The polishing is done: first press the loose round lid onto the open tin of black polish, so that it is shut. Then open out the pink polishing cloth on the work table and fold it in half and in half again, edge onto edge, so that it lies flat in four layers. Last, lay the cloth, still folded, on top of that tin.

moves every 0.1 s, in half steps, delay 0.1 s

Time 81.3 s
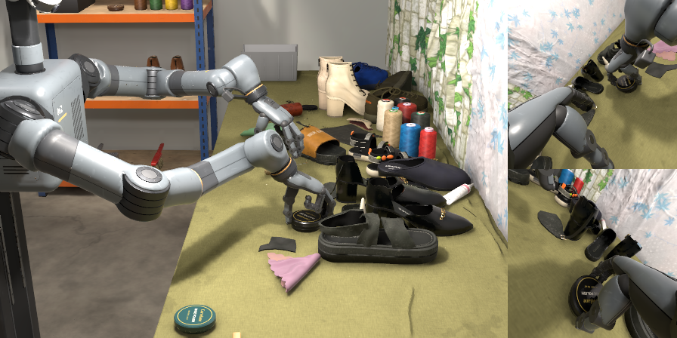C522 R533695656500600499598500522072t517503624i528591625m506591624r486543556e447646584 L516667701500600500408500540096t517513622i529394623m506393625r487460566e428640770

R500506502
R498508498
hold
hold
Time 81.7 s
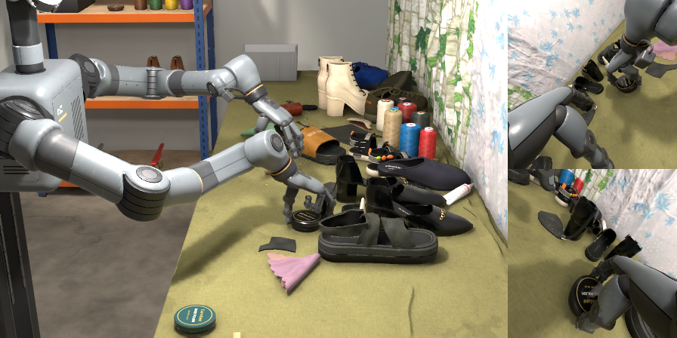C522 R533696656500600499598500522072t517503624i528591625m506591624r486543556e447646584 L516667701500600500408500540096t517513622i529394623m506393625r487460566e428640770

R500510500
hold
R500506502
R500506500
hold
R500508500
R500510500
hold
R502508502
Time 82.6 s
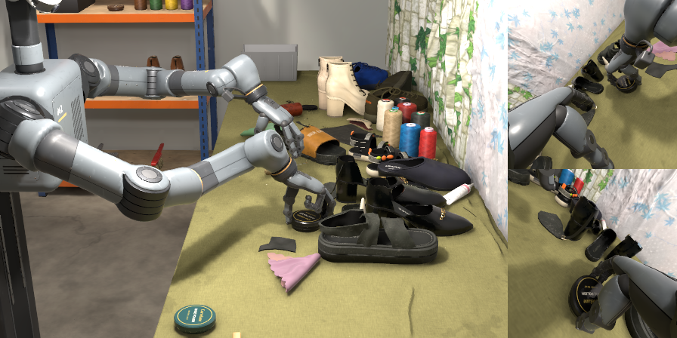C522 R533696656500600499598500522072t516503624i528591625m506591624r486543556e447646584 L516667701500600500408500540096t517513622i529394623m506393625r487460566e428640770

R500506500
hold
R500508498
hold
R500510500
hold
R502506500
R500506500
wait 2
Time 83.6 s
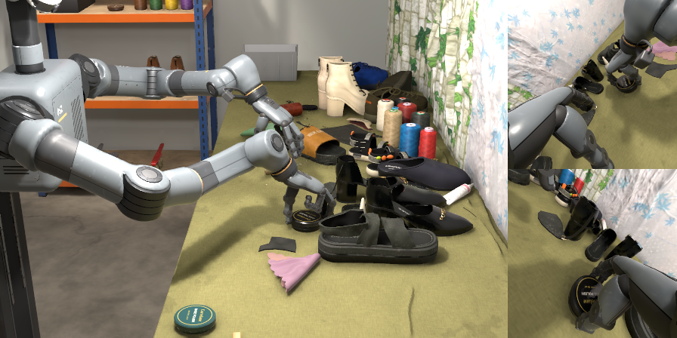C522 R533696656500600499598500522072t517503624i528591625m506591624r486543556e447646584 L516667701500600500408500540096t517513622i529394623m506393625r487460566e428640770

R500508500
R500510500
Rt503519500i500492501m499491500
R502506502
hold
R502506500
R500504502
hold
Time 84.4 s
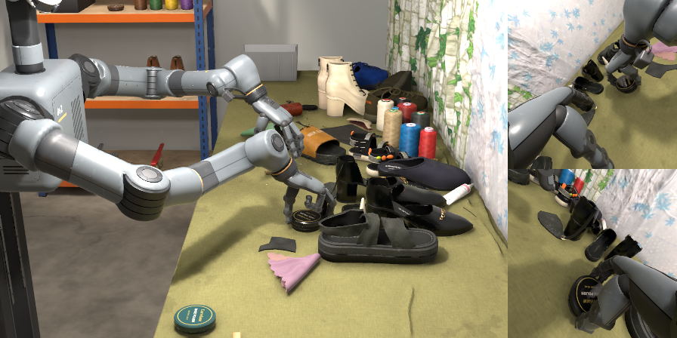C522 R534695656500600499598500522072t518503624i528592625m506591625r486543556e447646585 L516667701500600500408500540096t517513622i529394623m506393625r487460566e428640770

R502502502
hold
R499502504
R499500504
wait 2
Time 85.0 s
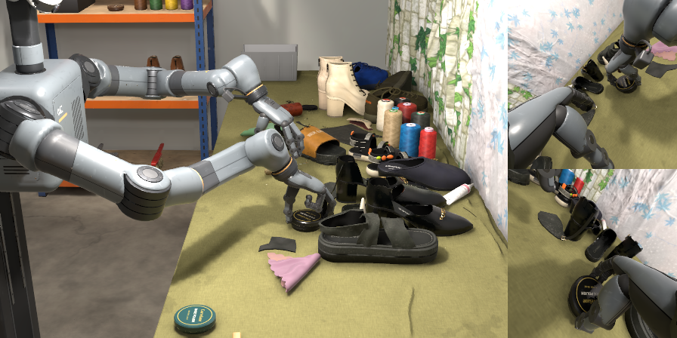C522 R534695656500600499598501522072t518503624i528592625m506591625r486543556e447646585 L516667701500600500408500540096t517513622i529394623m506393625r487460566e428640770

hold
R500500500t501519500i500491500m499491499
R500498500
R498498498
R498496498
R498498498
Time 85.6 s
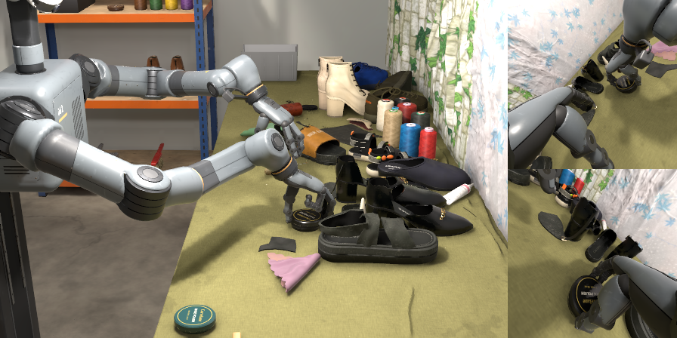C522 R533695656500600499598501522072t518503624i528591625m506591624r486543556e447646584 L516667701500600500408500540096t517513622i529394623m506393625r487460566e428640770

R498498500
R498500500
hold
hold
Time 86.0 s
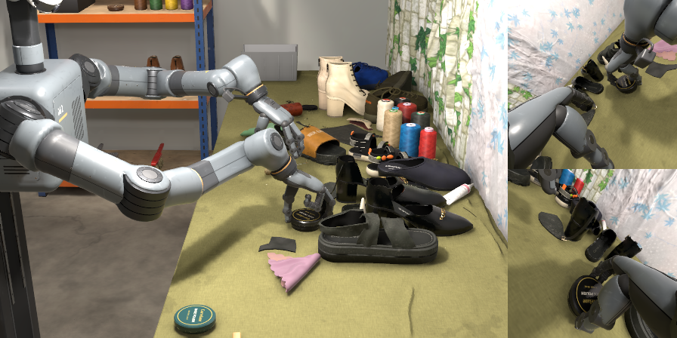C522 R533695656500600499598500522072t518503624i528591625m506591624r486543556e447646584 L516667701500600500408500540096t517513622i529394623m506393625r487460566e428640770

hold
Rt500519500i500491501m499491500
R500498500502500502500i500491501m499491500
R500500498i500491501m499491500
R502500498504500503500i500491500m499490499
Ri500491500m499490499
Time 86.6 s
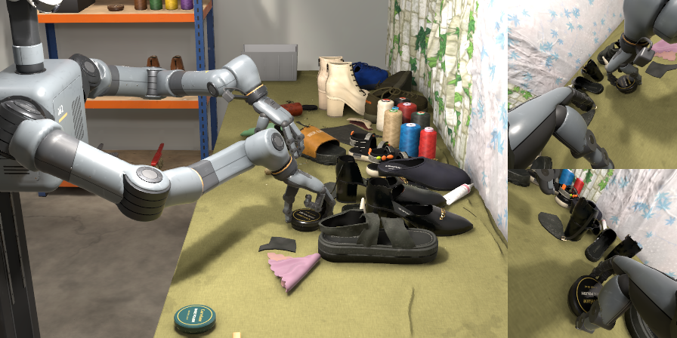C522 R533695656498600501598502522072t517503624i528592625m506591625r486543556e447646584 L516667701500600500408500540096t517513622i529394623m506393625r487460566e428640770

R500500500502500502500i500491500m499490499
Ri500491501m499490499
Ri500491501m499490499
R498502502i500491501m499490499
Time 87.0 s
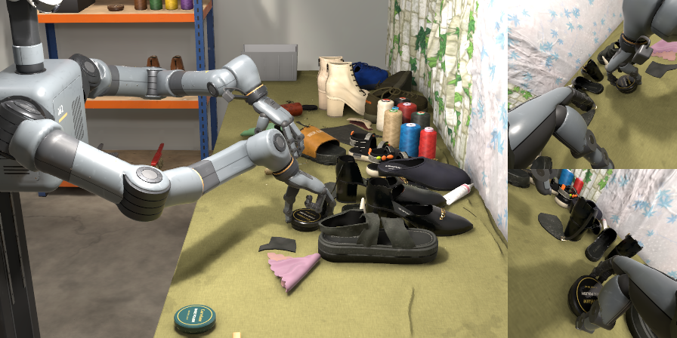C522 R533695656497600502598502522072t517503624i528592625m506591625r486543556e447646584 L516667701500600500408500540096t517513622i529394623m506393625r487460566e428640770

Ri500491500m499490499
R498502502i500491500m499490499
R498500502i500491500m499490499
R498502502i500491501m499491499
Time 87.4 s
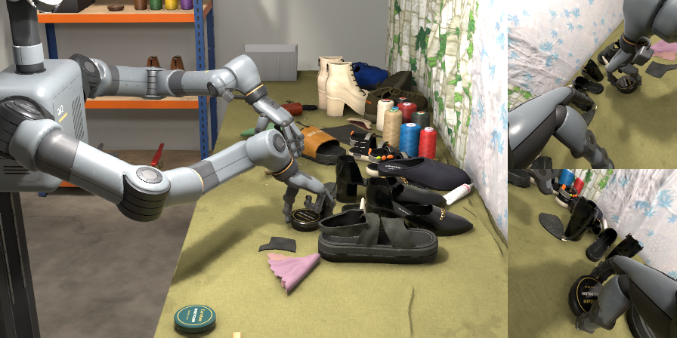C522 R533695656497600502598502522072t517503624i528591625m506591625r486543556e447647584 L516667701500600500408500540096t517513622i529394623m506393625r487460566e428640770

R498502502t502519500i500491501m499491499
R498502502i500491501m499491499
R498504502i500491500m499490499
R498504502i500491500m499490499
R495506503i500491501m499490500
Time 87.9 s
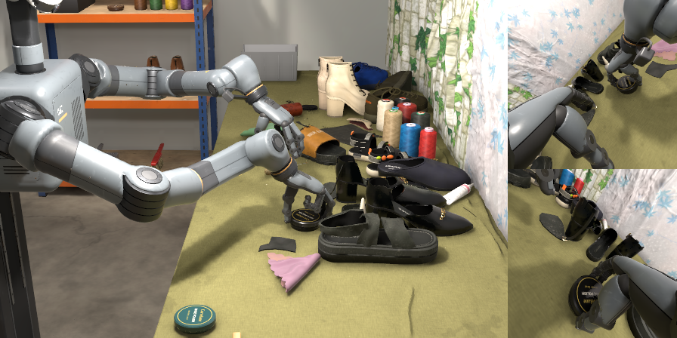C522 R533695657498600502598502522072t517503624i528592625m506591624r486543556e447647584 L516667701500600500408500540096t517513622i529394623m506393625r487460566e428640770

R495506503498500500500i500491501m499490500
R495506503496500497500i500491501m499490500
R495508503496500497500i500490500m499490499
R497508504496500497500i500490500m499490499
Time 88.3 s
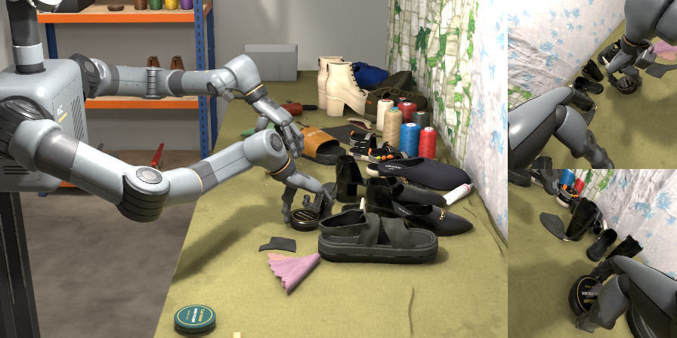C522 R532695657499600500598501522072t517504624i528592625m506592625r486543556e447647584 L516667701500600500408500540096t517513622i529394623m506393625r487460566e428640770

R498510502496500497500i500490501m499489499
R498510502498500498500i500491501m499490499
Ri500491501m499490499
R498510502i500491500m499490499
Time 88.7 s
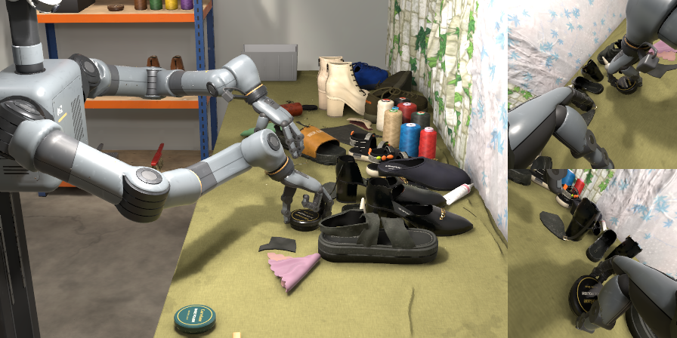C522 R532696657502600498598499522072t516503624i528592624m506591624r486543556e447647584 L516667701500600500408500540096t517513622i529394623m506393625r487460566e428640770

Ri500491500m499490499
Ri500491501m499490500
R498508502i500491501m499490500
R498506502
R500504500t503518500i500490500m499489499
R500502500498502500500
R502500498498504500500
R500498500500512500500i500491501m499490500
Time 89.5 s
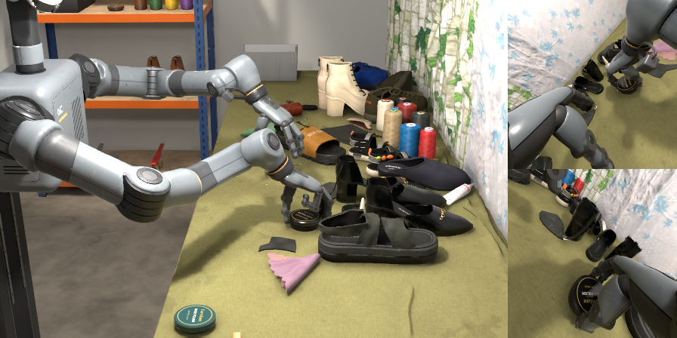C522 R532695657501600497598499520072t517503624i528592625m506591624r486543556e447647585 L516667701500600500408500540096t517513622i529394623m506393625r487460566e428640770

R500498500502518500500t502519500i500491501m499490500
R500498500500518500500i500491501m499490500
R500498500500516500500i500490501m499490499
Rt501519500i500490501m499490499
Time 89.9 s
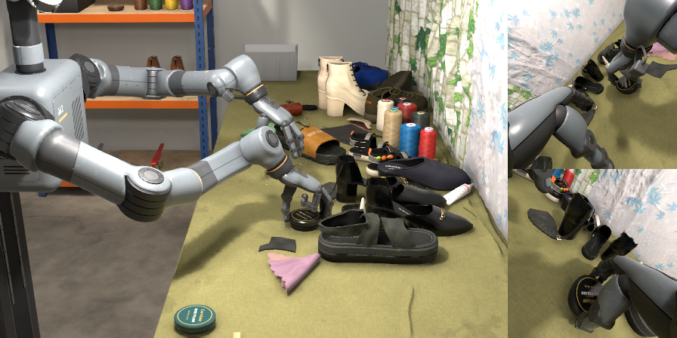C522 R532695657501600498600499507072t518503624i528592625m506591625r486543556e447648587 L516667701500600500408500540096t517513622i529394623m506393625r487460566e428640770

Ri500490501m499490499
Ri500491500m499490499
Ri500491500m499491499
Ri500491500m499491499
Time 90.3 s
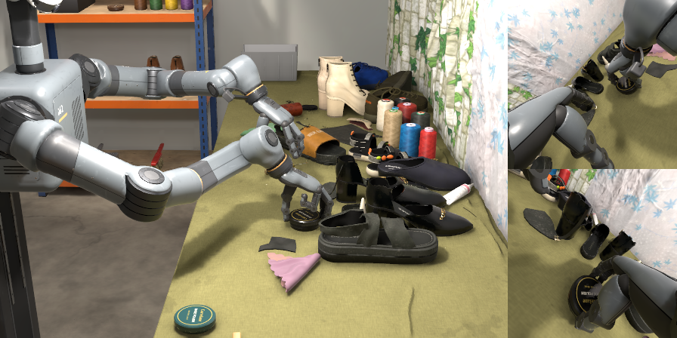C522 R532695657501600498600499506072t518503624i528592625m506591625r486543556e447648587 L516667701500600500408500540096t517513622i529394623m506393625r487460566e429640770

Rt500519500i500491501m499491499
R500500498i500491501m499491499
Ri500491501m499491499
Ri500491500m499490499
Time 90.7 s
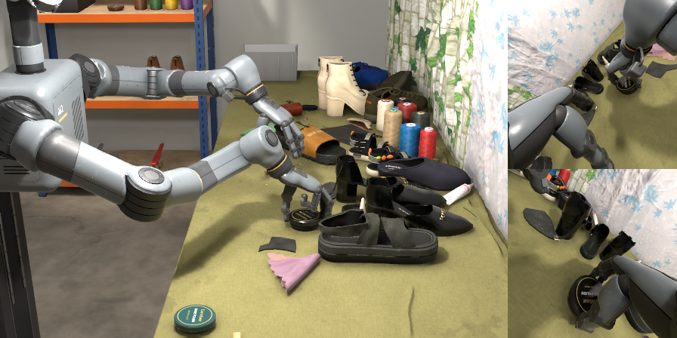C522 R532695657501600498600499507072t517503624i528592625m506591625r486543556e447648587 L516667701500600500408500540096t517513622i529394623m506393625r487460566e429640770

R498502500i500491500m499490499
R498504500i500491500m499490499
R500504500i500491500m499490499
R500506500i500491501m499490500
R500508500i501491501m499491500
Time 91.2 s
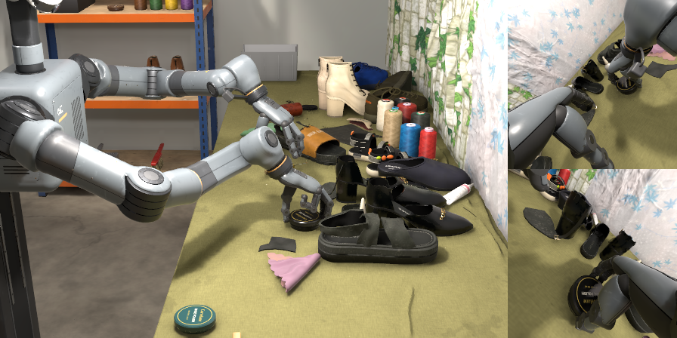C522 R532695657501600498600499507072t517503624i528592625m506591625r486543556e447648587 L516667701500600500408500540096t517513622i529394623m506393625r487460566e428640770

R500510500t502519500i501491501m499491499
Ri500491501m499490499
Ri500491500m499490499
Ri500491500m499491499
Ri501491500m499491499
Ri501491501m499491500
R500508500i501491501m499491500
R500506500i500491501m499491500
R500502500i500491500m499490499
R500500500i500491500m499490499
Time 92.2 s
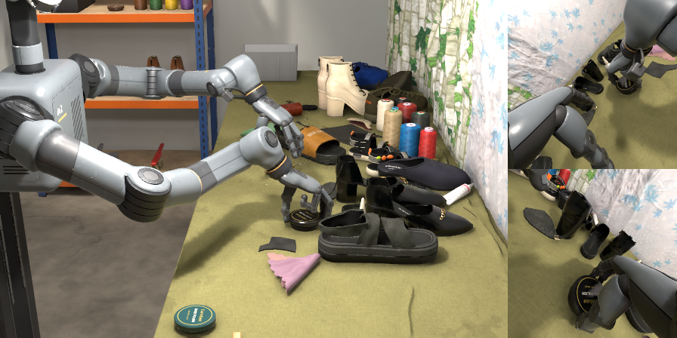C522 R532695657501600498600499507072t517503624i528592625m506591625r486543556e447648587 L516667701500600500408500540096t517513622i529394623m506393625r487460566e428640770

R502498500500502502500i500491500m499490499
R502496502499500506500i500491501m499491500
R504496503499500506500i500491501m499491500
R504498501499500506500i500491501m499491500
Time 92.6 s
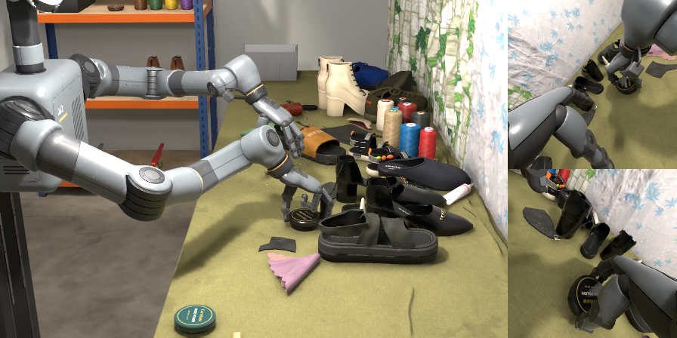C522 R533695657498600497600503506072t517503624i528592625m506591625r486543556e448647589 L516667701500600500408500540096t517513622i529394623m506393625r487460566e428640770

Ri500491501m499490499
R500500500500500502500i500491501m499490499
Ri500491501m499490499
Ri501491500m499490499
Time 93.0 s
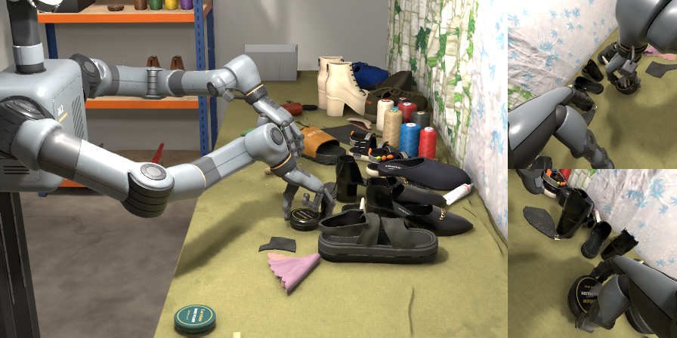C522 R533695657495600497600505506072t517503624i528592625m506591625r486543556e448647590 L516667701500600500408500540096t517513622i529394623m506393625r487460566e428640770

R498502500i501491500m499490499
R496502499i501491500m499490499
Ri501491501m499491499
R496500499i501491501m499491499
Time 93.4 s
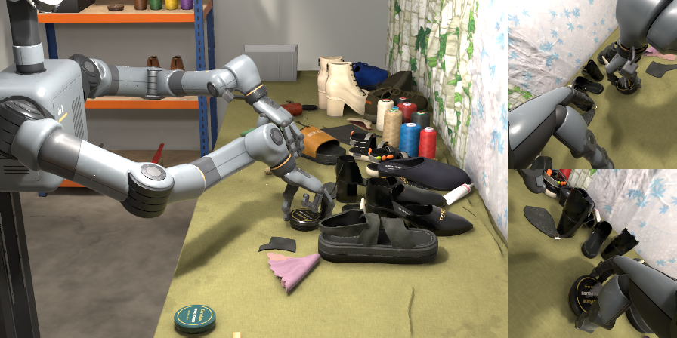C522 R532695657496600497600505506072t517503624i528592625m506591625r486543556e448647589 L516667701500600500408500540096t517513622i529394623m506393625r487460566e428640770

R496500499i501491501m499491499
R496500499i501491500m499490499
R496500499t501519500i501491500m499490499
Ri501491500m499490499
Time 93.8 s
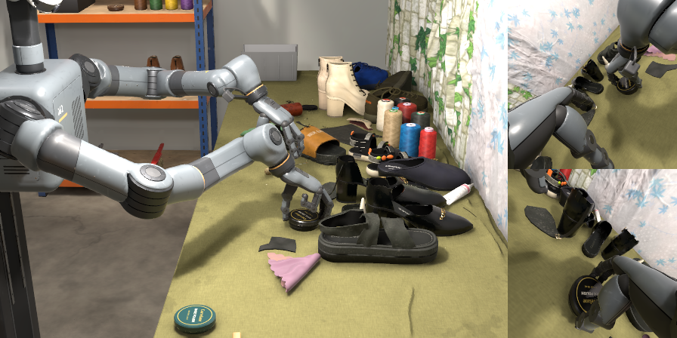C522 R532695657496600497600505506072t517503624i528592625m506591625r486543556e448647589 L516667701500600500408500540096t517513622i529394623m506393625r487460566e428640770

Ri501491500m499491499
Ri501491501m499491499
Ri501491501m499491499
Ri501491501m499491499
Ri501491500m499490499
Ri501491500m499490499
Ri501491500m499490499
R502500500500494500500i501491501m499491500
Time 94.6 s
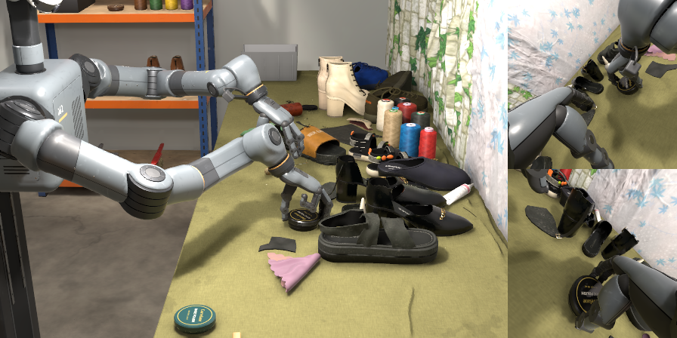C522 R531695657496600497600505506072t517503624i528592624m506591624r486543556e448647589 L516667701500600500408500540096t517513622i529394623m506393625r487460566e428640770

R502500500500490500500t500519500i501491501m499491500
R500500500502490500500i501491501m499491500
R498500500502492500500i501490501m499490499
R498500500500496500500i501490501m499490499
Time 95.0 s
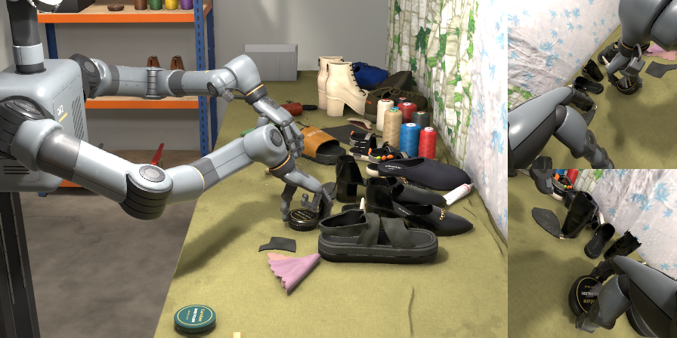C522 R531695657496600498599505513072t516503624i528592625m506591625r486543556e448647587 L516667701500600500408500540096t517513622i529394623m506393625r487460566e428640770

R496500499t502518500i501490501m499490499
Ri501491500m499490499
Ri501491500m499490499
R498500500i501491500m499490499
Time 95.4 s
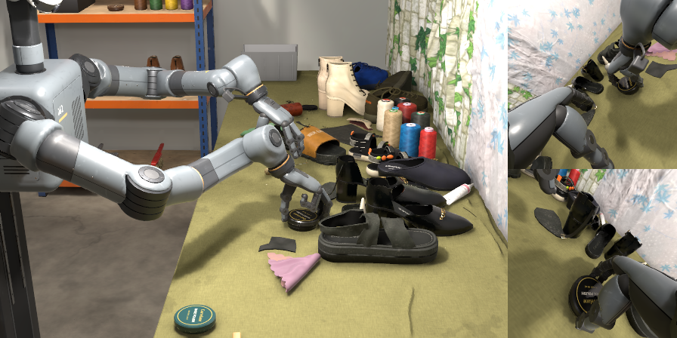C522 R531695657496600497599505514072t517503624i528592625m506591625r486543556e448647587 L516667701500600500408500540096t517513622i529394623m506393625r487460566e428640770

Ri501491500m499490499
Rt501519500i501491501m499490499
Ri501491501m499491499
Ri501491501m499491499
Ri501491500m499490499
R502500500i501490500m499490499
R502500500500510500500i501491500m499490499e503494505
R500500500498522500500i501491501m499491500
R500500500498526500500i501491501m499491500
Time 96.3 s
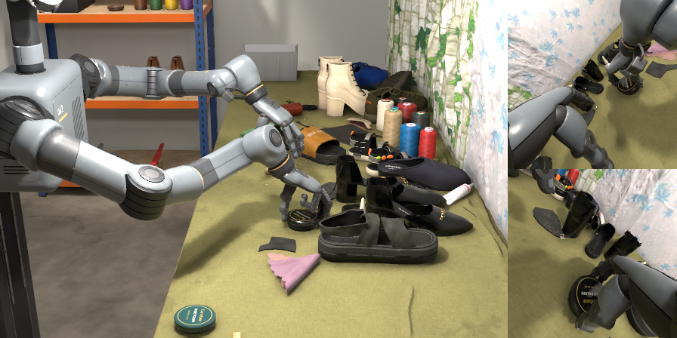C522 R531695657495600497600505508072t517503624i528592624m506591624r486543556e448647588 L516667701500600500408500540096t517513622i529394623m506393625r487460566e428640770

R500500500500522500500i501491501m499490500
R498500500500512500500i501490501m499490499
R496500499i501490501m499490499
R496500499i501490501m499490499
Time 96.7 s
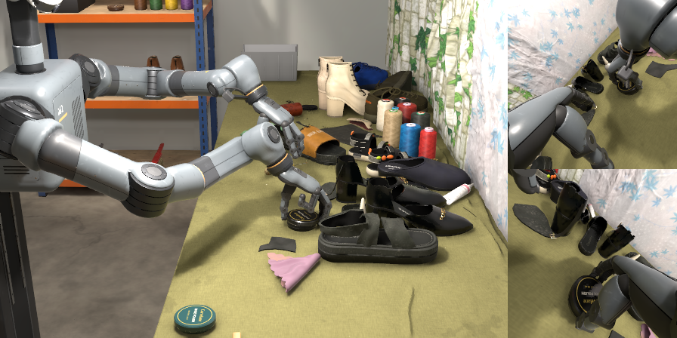C522 R531695657495600497600505495072t517503624i528592625m506591625r486543556e448647590 L516667701500600500408500540096t517513622i529394623m506393625r487460566e428640770

R496500499i501490500m499490499
Ri501491500m499490499
Ri501491500m499490499
Ri501491500m499490499
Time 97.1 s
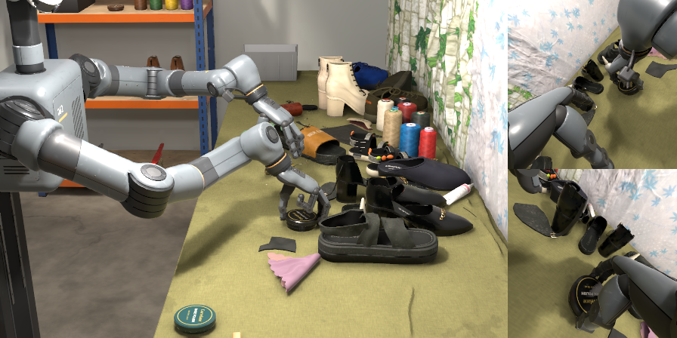C522 R530695657495600497600505496072t517503624i528592625m506591625r486543556e448648590 L516667701500600500408500540096t517513622i529394623m506393625r487460566e428640770

Ri501491501m499490499
Ri501491501m499491499
Ri501491501m499491499
Ri501491500m499490499
Ri501490500m499490499
R498500500i501491500m499490499
Ri501491501m499490500
Ri501491501m499490500
Ri501491501m499490500
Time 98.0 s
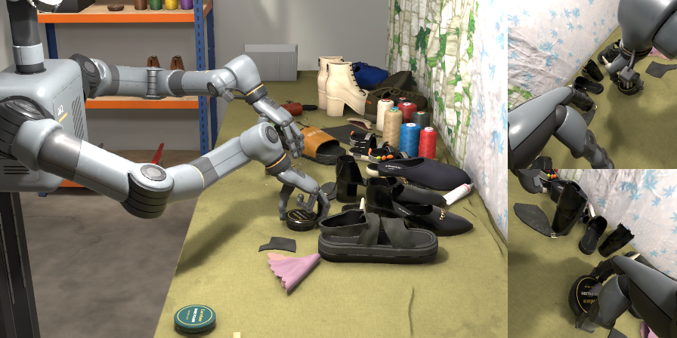C522 R530695657495600497600505496072t517503624i528592625m506591625r486543556e448648590 L516667701500600500408500540096t517513622i529394623m506393625r487460566e428640770

Ri501490501m499490499
Rt502519500i501490501m499490499
R498502500i501490501m499490499
Ri501491500m499490499
Ri501490500m499490499
R498502500i501491500m499490499
Ri501491501m499491499
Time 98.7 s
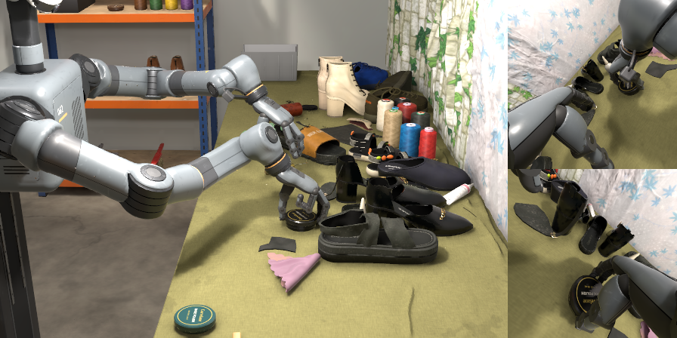C522 R530695657495600497600505496072t517503624i528592625m506591625r486543556e448648590 L516667701500600500408500540096t517513622i529394623m506393625r487460566e428640770

R498502500i501491501m499491499
Ri501490501m499490499
Ri501490500m499490499
R498504500i501490500m499490499
Ri501490500m499490499
Ri501490501m499490500
R498504500i501490501m499490500
Ri501490501m499490500
Ri501490501m499490499
R498506500i501490501m499490499
Rt501518500i501490501m499490499
Ri501490500m499490499
Ri501490500m499490499
Ri501490500m499490499
Rt501522499i501488501m499488499
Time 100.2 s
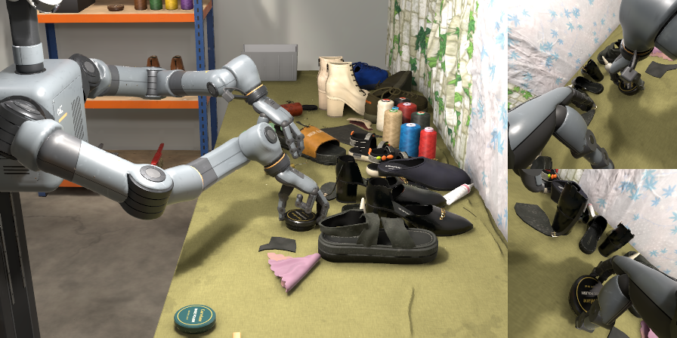C522 R529696657495600497600505496072t517504624i528592625m506591624r486543556e448648589 L516667701500600500408500540096t517513622i529394623m506393625r487460566e428640770

Rt502528498i500485501m499485499
R496508499t502529497i500484500m499485498
Ri500484500m499484498
R496510499i500484500m499484498
Ri500484500m499484498
R496510499500500500500i500484501m499484499
R496512499i500484501m499484499
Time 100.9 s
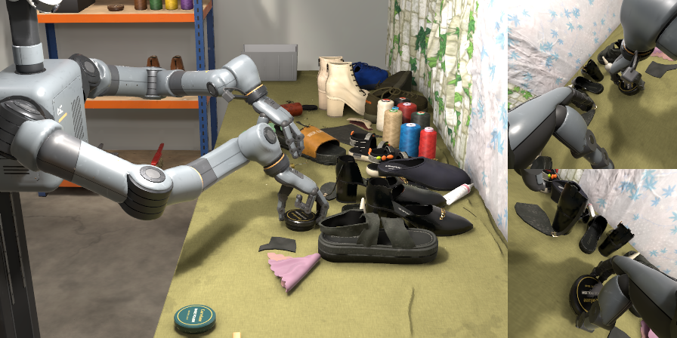C522 R529696657496600497600504495071t517504624i528592625m506591624r486543556e448648589 L516667701500600500408500540096t517513622i529394623m506393625r487460566e428640770

Ri500484501m499484499
R494514499i500483500m499484498
Ri500483500m499483498
R494516499i500483500m499483498
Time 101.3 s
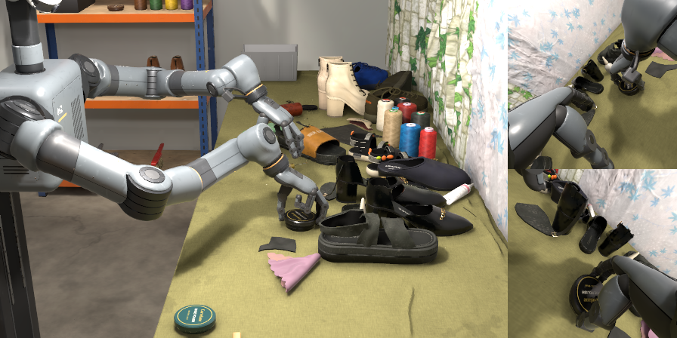C522 R529696657496600498600504496071t517505624i528593625m506592624r486543556e448648589 L516667701500600500408500540096t517513622i529394623m506393625r487460566e428640770

R494518499500500500500i500483500m499483498
Ri500483500m499483498
R494518499t502527498i500483500m499483498
R494520499i500483500m499483498
Ri500483500m499483498
Ri500483501m499483499
Ri500483501m499483499
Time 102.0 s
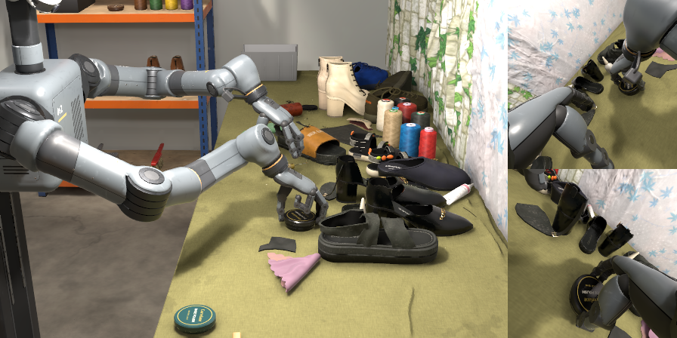C522 R529696657497600498600503495071t517505624i528593625m506592624r486543556e447649589 L516667701500600500408500540096t517513622i529394623m506393625r487460566e428640770

Rt502531497i500481500m499481498
R494520499t502533496i500479500m499480497
R494522499i500479500m499480497
R494524499498500500500t503534496i500479500m499480498
R494526499t502535496i499480500m500481498
R494526499
R494528499500500502500
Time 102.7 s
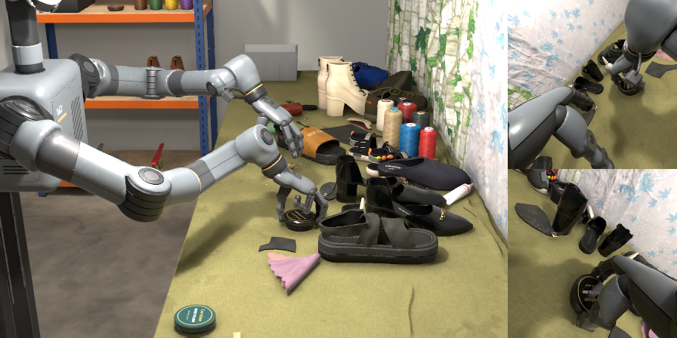C522 R529696657498600497600502495071t516505624i528593624m506592624r486543556e447649589 L515667701500600500408500540096t517513622i529394623m506393625r487460566e428640770

R494530499
hold
R498518498500500500500
hold
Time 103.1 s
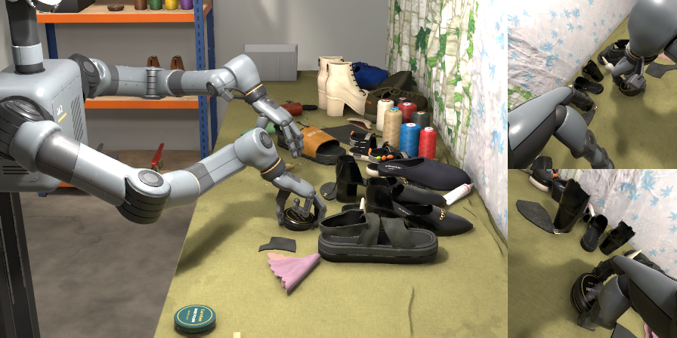C522 R528698657499600498600501495067t515507624i528591625m506590624r486543556e447650588 L515667701500600500408500540096t517513622i529394623m506393625r487460566e428640770

R498520498
R500522498
hold
hold
hold
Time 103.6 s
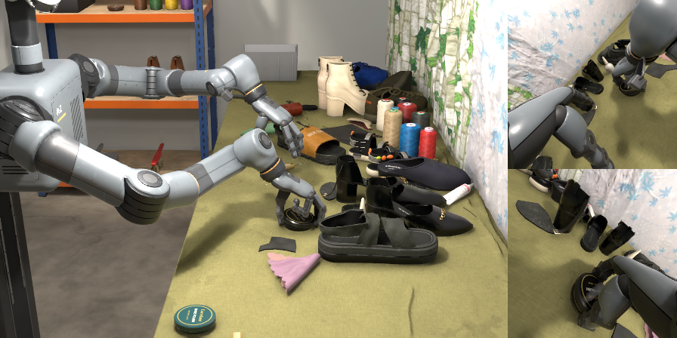C522 R528698657499600498600501495067t515507624i528591625m506590624r486543556e447650588 L515667701500600500408500540096t517513622i529394623m506393625r487460566e428640770

R500518498t503528497i499484500m500485498
R500512498t503524498i499486501m500487499
R500506500t503522499i499488501m500488499
R500502500t502516500i499491501m500492500
R500500500t501506500i500497500m500497500
Rt500501500i500501500m500501500
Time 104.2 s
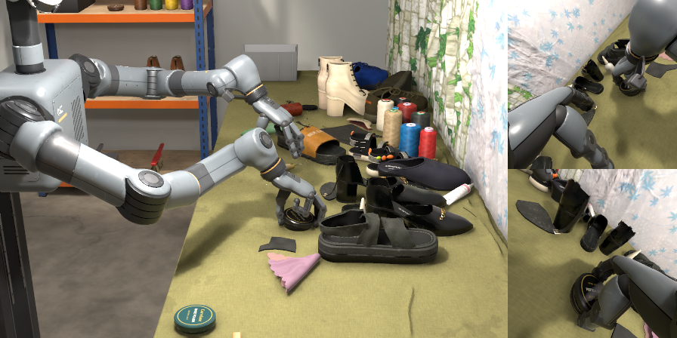C522 R528698657498600497600502495068t515506624i528592625m506590624r486543556e447650588 L516667701500600500408500540096t517513622i529394623m506393625r487460566e429640770

Rt500499500i500501500m500501500
R500500500t500499500i500501500m500502500
Rt500498500i500502500m500502500
Rt500493500i500505500m500505500r500499502
